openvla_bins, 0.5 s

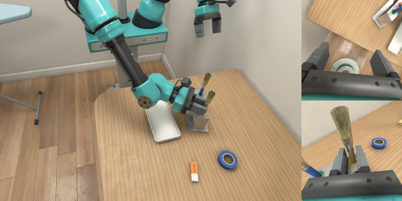R 187 24 632, 91 40 -10, -38 71 -59, 22. L 250 -295 765, 19 91 36, -83 35 -44, 94. Camera 1390, 5 -62 -78

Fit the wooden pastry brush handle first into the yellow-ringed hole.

113 121 129 128 128 128 108 128 128 128 128 128 128 255
